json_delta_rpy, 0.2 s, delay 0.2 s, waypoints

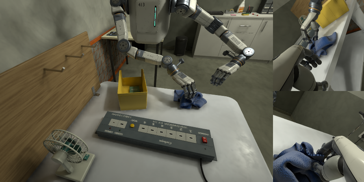R 345 291 776, 22 31 -92, 58 72 38, 7, tips 16 41 121, 21 63 125, 4 63 125, -12 59 122, -28 60 109. L 194 452 781, 26 -23 -94, -59 73 -34, 42, tips 15 -18 125, 21 -75 125, 4 -76 126, -13 -75 122, -28 -78 110. Camera 959 167 1259, -75 -22 -62, -25 97 -3

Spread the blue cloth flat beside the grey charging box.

{"right": {"position": {"x": 0.5, "y": 1.6, "z": 0.9}, "rotation": {"roll": 0.5, "pitch": -0.5, "yaw": 0.0}, "grip": 0.00, "thumb": {"thumb_x": 3.3, "thumb_y": 25.7, "thumb_z": -12.4}, "index": {"index_x": -0.6, "index_y": -20.4, "index_z": -7.9}, "middle": {"middle_x": 0.5, "middle_y": -12.4, "middle_z": -4.6}, "ring": {"ring_x": 0.0, "ring_y": -1.6, "ring_z": 0.0}, "little": {"little_x": 1.0, "little_y": -2.3, "little_z": 0.0}}, "left": {"position": {"x": 0.1, "y": 0.0, "z": -0.1}, "rotation": {"roll": -0.2, "pitch": 0.1, "yaw": 0.3}, "grip": 0.45, "thumb": {"thumb_x": -0.7, "thumb_y": 0.9, "thumb_z": -0.8}, "index": {"index_x": -0.1, "index_y": -0.1, "index_z": 0.9}, "middle": {"middle_x": -0.9, "middle_y": -0.1, "middle_z": 0.0}, "little": {"little_x": 0.3, "little_y": 0.4, "little_z": 0.1}}}
